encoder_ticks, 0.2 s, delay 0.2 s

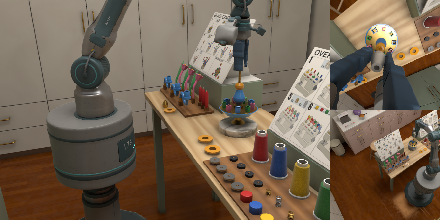R joints -13 24 89 0 68 -155, 576 128 1016, -1 -1 -100, -20 -98 1, 28. Torso joints 90. Base. Camera 738 -1107 1330, -32 88 -36, 94 33 -5
1896,2317,3057,2044,2824,284,28,90,0,0,2048

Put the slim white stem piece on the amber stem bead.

1896,2340,3102,2044,2756,285,20,90,0,0,2048
